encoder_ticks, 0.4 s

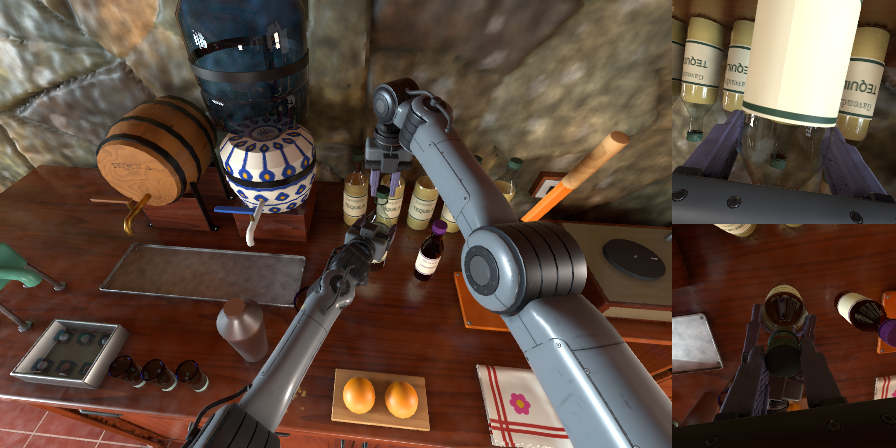R joints 88 3 5 13 -24 -102 -143, 734 -260 1286, 0 0 -100, -30 -96 0, 32. L joints 57 -23 -45 28 -3 -11 27, 735 -261 1161, 74 -60 -29, 63 78 0, 74. Torso joints 591. Base. Head -14 46. Camera 238 -20 1725, 67 -17 -72, -25 -97 0
3052,2084,2106,2197,1774,885,426,32,2697,1783,1533,2365,2008,1920,2359,74,591,0,0,2048,1886,2570

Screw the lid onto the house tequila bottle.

3022,2080,2107,2234,1789,876,412,0,2697,1780,1540,2361,2008,1922,2352,64,591,0,0,2048,1887,2572
